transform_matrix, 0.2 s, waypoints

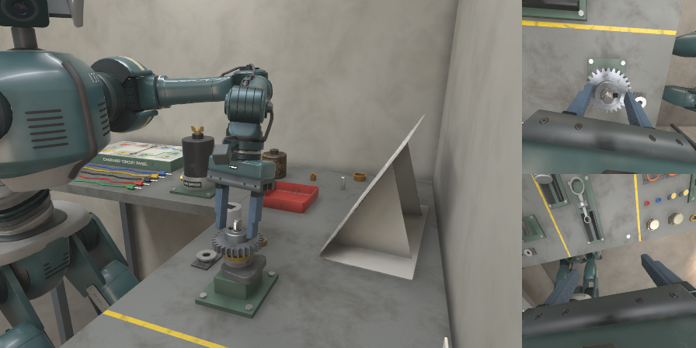R 331 -368 348, 0 0 -100, 0 -100 0, 110. L 448 19 131, -4 -17 -98, -98 18 1, 57. Base. Camera 709 -505 406, -36 88 -29, 93 38 -1
right matrix: 1.000 0.000 -0.001 0.331 0.000 -1.000 0.000 -0.368 -0.001 0.000 -1.000 0.348; gripper: 0.110
left matrix: -0.180 -0.983 -0.039 0.448 -0.968 0.184 -0.169 0.019 0.174 0.008 -0.985 0.131; gripper: 0.057
base: 0.000 0.000 0.000

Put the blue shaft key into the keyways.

right matrix: 1.000 0.000 0.000 0.331 0.000 -1.000 0.000 -0.368 0.000 0.000 -1.000 0.348
left matrix: -0.171 -0.984 -0.039 0.452 -0.972 0.175 -0.157 0.035 0.161 0.011 -0.987 0.150
